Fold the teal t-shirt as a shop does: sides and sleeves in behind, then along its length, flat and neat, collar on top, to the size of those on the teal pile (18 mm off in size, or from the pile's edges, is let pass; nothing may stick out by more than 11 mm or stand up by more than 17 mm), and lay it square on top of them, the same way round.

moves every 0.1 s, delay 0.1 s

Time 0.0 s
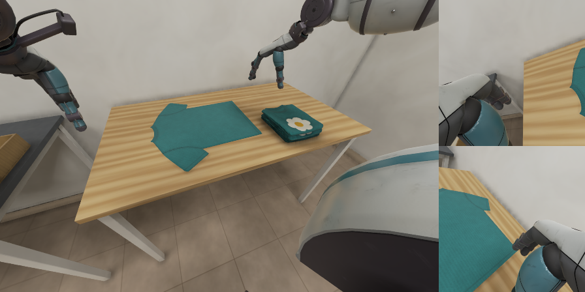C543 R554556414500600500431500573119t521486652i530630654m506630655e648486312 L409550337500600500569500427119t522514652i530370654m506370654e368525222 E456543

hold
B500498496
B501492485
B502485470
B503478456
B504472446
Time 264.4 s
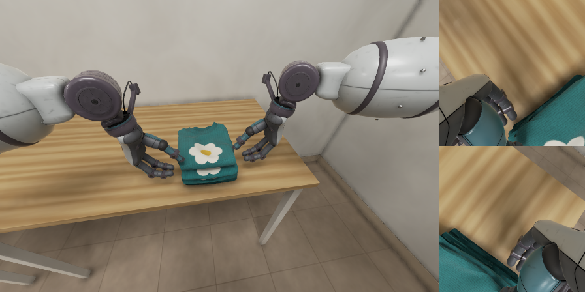C542 R525587341424563487562577512039t522529653i530588655m506588655e651519296 L469587327576565505565424505040t521472653i530412655m506412655e352523261 E490542

R495499486 L501500500
hold
R500500500
hold
hold
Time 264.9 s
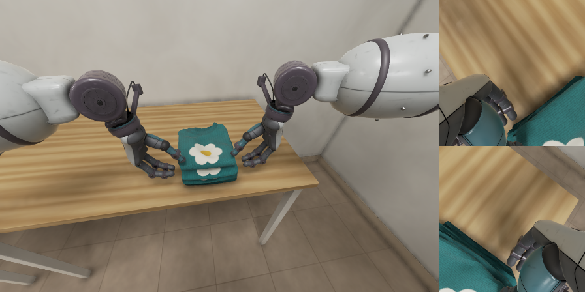C542 R523587336427567487566574513039t522528653i530588655m506588655e649516297 L469588327574567506566426506040t521472653i530412655m506412655e354522263 E490542

hold
R495500501501497497500 L502500502500502504500t500499500i500501500m500501500
R490501503501494494500 L505500505500505507500
R488501504501493493500 L507501507500506508500
R489501503502494493500t500501500i500499500m500499500 L506502507499505508500t500498500i500501500m500502500
R492500500502496495500 L505500503500503506500t501496499i500503499
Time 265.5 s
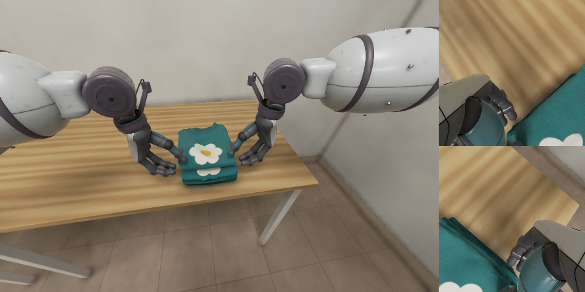C542 R520588336433572482569570518039t522528653i530588655m506588655e643513303 L471588329569572502572431502038t521472653i530413655m506413655e358520269 E490542

R495500497t500502500i500497500m500498500 L505499499500501504500t500499500i500502500
R497500497500500499500t500503500 L505500498500500503500t500499500i500501500
R497500497500500498500t500508499i500495499m500497499 L505500498500500502500t501493499i500504499m500503499
R497501498501500498500t501515497i500490498m500495499 L503501499500500502500t500498500i500502500m500503500
R497501498501500498500t501517496i500488497m500494498 L502501499500500502500t500498500i500502500m500501500
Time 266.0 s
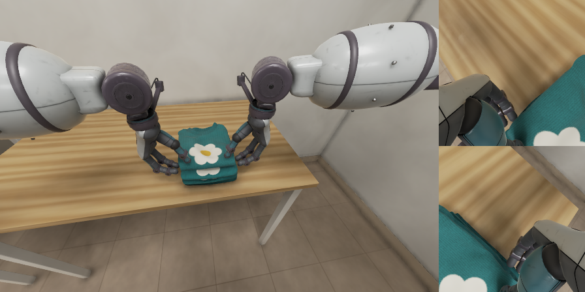C542 R517588335438576481573565522029t522535653i530583654m506585654e637510307 L473588329563578500578437500029t522466653i530417654m506416654e363517275 E490542

R498500498501500498500t499496501i500501501m500500501 L503501499500500502500t501489498i500508499m500504499
R499501499501500498500t499493503i500503502m500499501 L502501500500500502500t502476493i500516496m500509497
R500502500500500497500t499495502i500503501m500501501 L501501500500500503500t503470489i499520493m501511496
R499502500500500497500t501511498i500492498m500496499 L500501500500500503500t502478491i499515494m501510497
R499501500501500497500t502523493i500485495m500492497 L500501500500500502500t502484494i500512496
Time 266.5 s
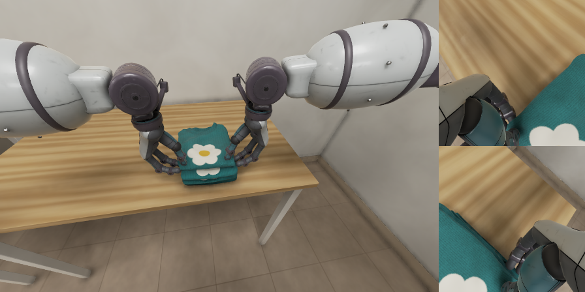C542 R517589335441579482576561523022t522538653i530579654m506582654e635509310 L474589329559581500581441500001t523449648i529429652m506426651e365515277 E490542

R499501499501500497500t503527490i500482494m500490496 L500501500500500502500t502484494i500513496
R499501499501500497500t502520491i500486495m500491497 L500501500500500502500t502483493i500514495m500504499
R500501500501500497500t502518492 L501501500500500502500t502482493i499516494m500505499
R500501500501500497500t502519492i499485495m500496500 L501502500500500503500m500505499
R500501500501500497500t503519492i499484494 L500502500500500503500t502481492i499517494m500505499e505494504
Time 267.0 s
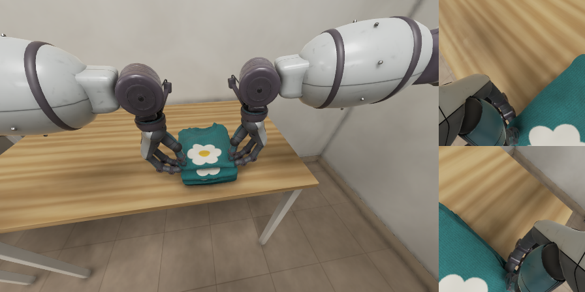C542 R516590335446582484579557524000t522553649i531571652m506570650e632507311 L474590329556583500583444500000t523448649i529428653m506430651e367514279 E490542

R500502500501500497500t503519492i499482494m500497500 L500501500500500502500t502480491i500519493m500506498
R499501500501500497500t504519492i499481493m500497499 L500501500500500502500t502479491
R498500500501500497500t505519492i498480492m500496499 L500502500500500503500i500519493m500506498
R498500500 L501502501t502478491
R499501500500500499500t506517493i498480492m501495499 L501501501500500501500t502477491i499519493
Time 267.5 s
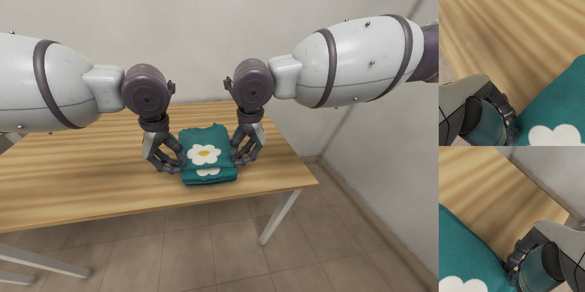C542 R516590335450586485582552525000t519559648i530570654m506568651e628506313 L474590329552585500585448500000t523449650i530429653m506432652e369512281 E490542

R500500500500500499500 L501501500i499520492m500506497
R500500500t506518492i499479491m501494498 Lt502476490
R500500500 Li500521491m501507497
hold
Ri499482492 Lt503476489i500522491
Rt506518492
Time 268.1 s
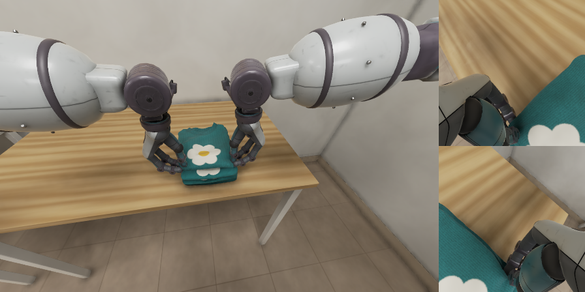C542 R516590335451586485582551525000t520561648i532566653m506568652e628506314 L474590329552586500586448500000t523448650i528428654m507433652e369512281 E490542

hold
Rm500493497
hold
Ri497482492
Rm501493497
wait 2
Rt506518491i499480491
hold
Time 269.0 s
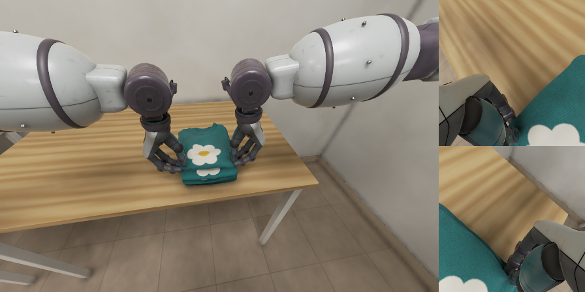C542 R516590335451586485582551525000t519560648i529567654m506567653e628506314 L474590329552586500586448500000t522448650i528428654m507433652e369512281 E490542

hold
hold
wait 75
R503500500t507515494i503482492m501493497e503496497
R506500501t506502500i503490496m500498499
R507500501t504487504i502501500m500504501
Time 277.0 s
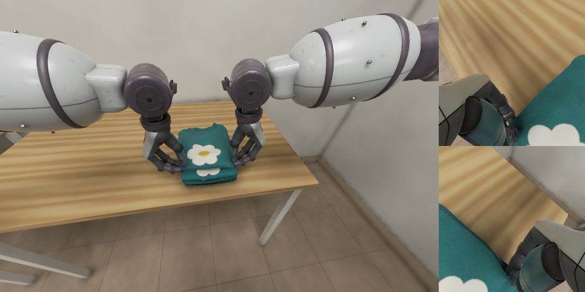C542 R517590335451586485582551525000t518560648i529567654m506568653e629505313 L474590329552586500586448500000t522448650i528428654m507433652e369512281 E490542

R507500501t503485505i501504501m500503501
R507500501t503484504i500507501m500506501
R508500502500500501500t501493502i500504501m500502501
R512499502498501506500t500494500i500504500m500504500
R517497502497502511500t500497500
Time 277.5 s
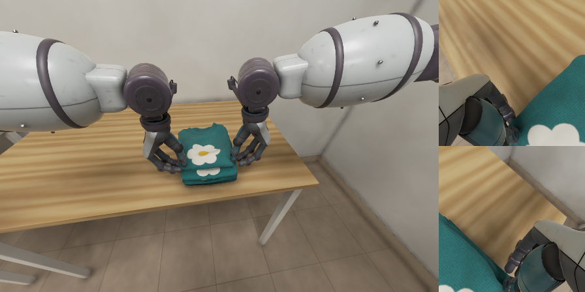C542 R521590336450585485581552525009t521544653i530573655m506573655e635507309 L474590329552586500586448500000t522448650i528428654m507433652e369512281 E490542

R517495500498501513500
R512493497501500514500
R508492495502499515500
R507493495501499515500
R506493495501499515500
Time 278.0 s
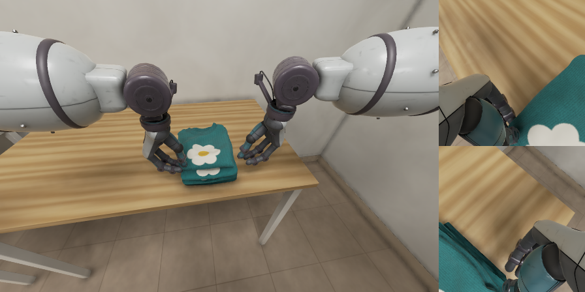C542 R527586334430570485566571524013t521541653i530575655m506575654e653517293 L474590329552585500585448500000t522448650i528428654m507433652e369512281 E490542

R506493495501499515500e525515469
R504494494501499515500e524515469
R503494494502499515500e521516470
R502494494502499515500e519517471
R501494494501498515500e516513473
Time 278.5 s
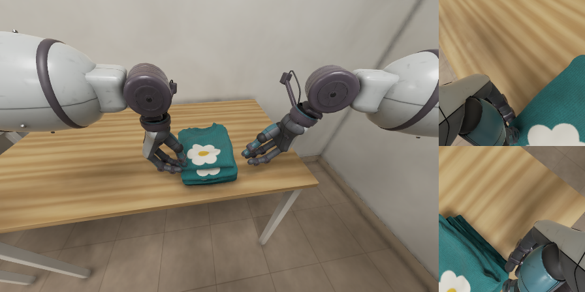C542 R528581331414549485544586527014t521541653i530575655m506576654e665526277 L474590329552586500586448500000t522448650i528428654m507433652e369512281 E490542

R500495494501498515500
R498495494501499515500
R497495494501499515500
R496495494501499515500
R495496493501499515500
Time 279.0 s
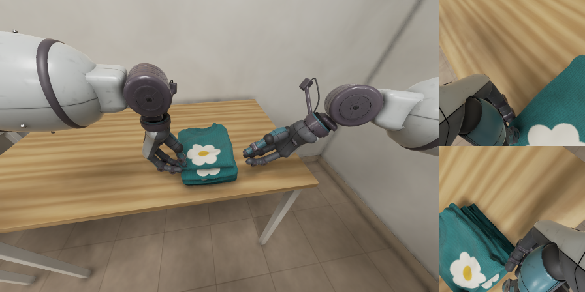C542 R527577328404524484518594530014t521541653i530575655m506576654e671532265 L474590329552586500586448500000t522448650i528428654m507433652e369512281 E490542

R495496494502499514500
R497497496501500509500
hold
hold
hold
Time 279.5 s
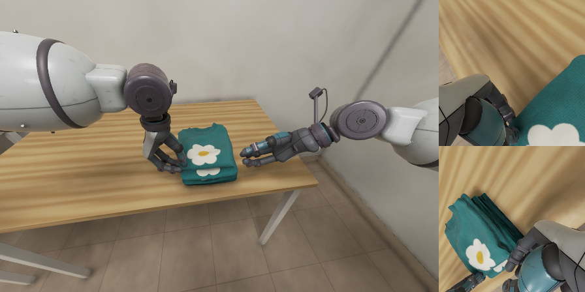C542 R525574326402508484503595532014t521541653i530575655m506576654e673534261 L474590329552586500586448500000t522448650i528428654m507433652e369512281 E490542

Lt503475489
hold
Ri500501500 Lm500507497
Rt518506500i501517502m500506503
Rt547525490i503551498m499536508
Rt559547472i505576484m499573499
Rt543561454i506574470m500595474 Li501523491
Rt505564447i505550468m501567471
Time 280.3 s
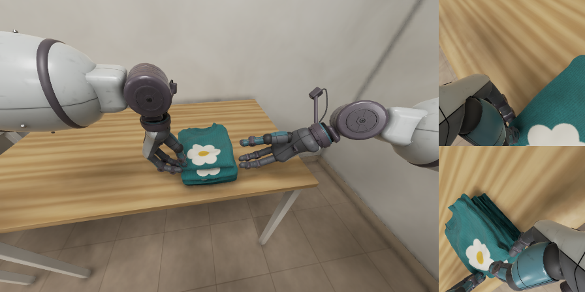C542 R525575326402509484503595532042t579574636i534641648m505633660e673534261 L474590329552586500586448500000t522448651i529428654m506433652e369512281 E490542

Rt492541464i503524479m501532479
Rt488519484i501505494m501512489 Lt502474489m500507497
Rt493503500i500494506m501496503
Rt493492512i502487512m501438525
Rt488482520i503473520m501380500 Lt502474488i496522490
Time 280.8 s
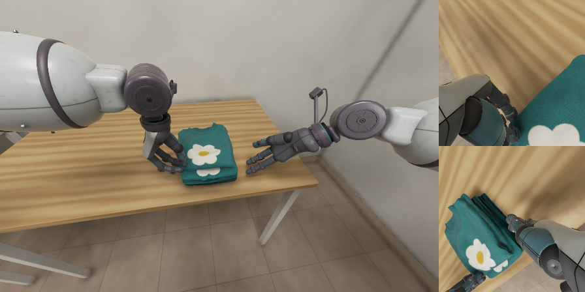C542 R525575326402509484503595532028t575626594i537671627m506678637e673534261 L474590329552586500586448500000t524448651i533429655m506437651e369512281 E490542

Rt478475520i502470519m501385447 Lt502474488i496523490m501504498
Rt474480512m500435429
Rt482487507i500488506
Rt493496500
Rt499497501m500500492
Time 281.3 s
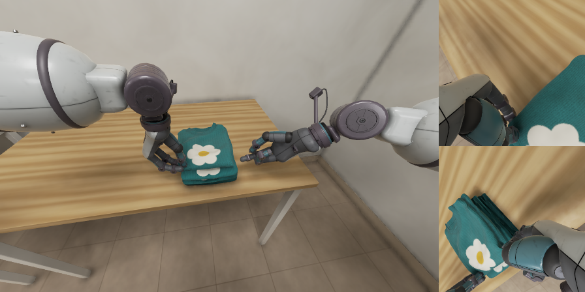C542 R525575326402509484503595532000t545598617i540637649m507549586e673534261 L474590329552586500586448500000t522448651i530429655m506438651e369512281 E490542

Rt500498500m500501494
hold
hold
R496498503
R491497504
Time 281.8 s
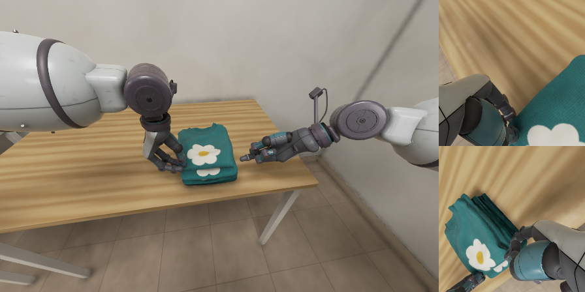C542 R525574326402509484503595532000t545596617i540636649m507550580e672534262 L474590329552586500586448500000t522447651i530429655m506438651e369512281 E490542

R489498503
R490501502
R492503500
R493504499
R493504499
